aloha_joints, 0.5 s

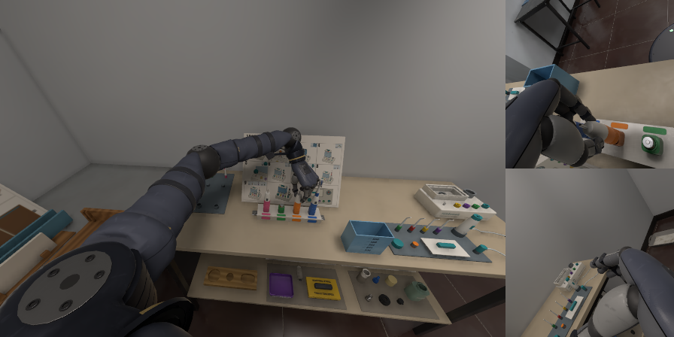R joints -36 31 77 129 99 -57 54, 338 -470 290, 71 67 -21, 69 -72 3, 96, tips 15 -12 123, 21 106 124, 4 106 125, -13 107 122, -28 104 102. L joints 83 33 -83 61 119 -87 -86, 587 170 110, 2 1 -100, 40 92 1, 9, tips 15 -29 124, 15 -61 126, 6 -45 63, -10 -43 55, -22 -41 51. Torso joints 640. Base. Head 36 36. Camera 121 51 567, 66 47 -59, 58 -81 0
[1.449, 0.574, -1.443, 1.073, 2.082, -1.513, -1.507, 0.09, 0.015, -0.029, 0.124, 0.015, -0.061, 0.126, 0.006, -0.045, 0.063, -0.010, -0.043, 0.055, -0.022, -0.041, 0.051, -0.635, 0.550, 1.345, 2.259, 1.724, -0.986, 0.939, 1.00, 0.015, -0.012, 0.123, 0.021, 0.106, 0.124, 0.004, 0.106, 0.125, -0.013, 0.107, 0.122, -0.028, 0.104, 0.102, 0.640, 0.000, 0.000, 0.000, 0.621, 0.627]

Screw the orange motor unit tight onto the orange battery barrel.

[1.451, 0.570, -1.446, 1.067, 2.082, -1.519, -1.505, 0.18, 0.015, -0.022, 0.125, 0.015, -0.070, 0.126, 0.006, -0.045, 0.064, -0.010, -0.043, 0.056, -0.021, -0.041, 0.051, -0.635, 0.549, 1.345, 2.259, 1.724, -0.987, 0.938, 1.00, 0.015, -0.012, 0.123, 0.021, 0.106, 0.124, 0.004, 0.106, 0.125, -0.013, 0.107, 0.122, -0.028, 0.104, 0.102, 0.640, 0.000, 0.000, 0.000, 0.620, 0.627]
